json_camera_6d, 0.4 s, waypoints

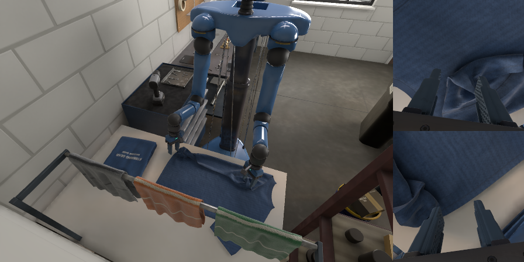R -146 123 1225, -8 84 54, -71 33 -62, 45. L 288 275 1063, -8 79 61, -45 -58 68, 51. Base. Camera 1902, -2 -68 -74
{"right": {"position": [-0.146, 0.123, 1.225], "rotation": [0.700, 0.431, -0.570, -0.710, 0.330, -0.622], "gripper": 0.045}, "left": {"position": [0.288, 0.275, 1.063], "rotation": [-0.890, 0.222, -0.397, -0.448, -0.578, 0.682], "gripper": 0.051}, "base": [0.000, 0.000, 0.000]}

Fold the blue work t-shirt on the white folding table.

{"right": {"position": [-0.124, 0.096, 1.257], "rotation": [0.815, 0.307, -0.491, -0.553, 0.165, -0.817], "gripper": 0.041}, "left": {"position": [0.297, 0.259, 1.089], "rotation": [-0.757, 0.196, -0.624, -0.632, -0.463, 0.622], "gripper": 0.048}, "base": [0.000, 0.000, 0.000]}
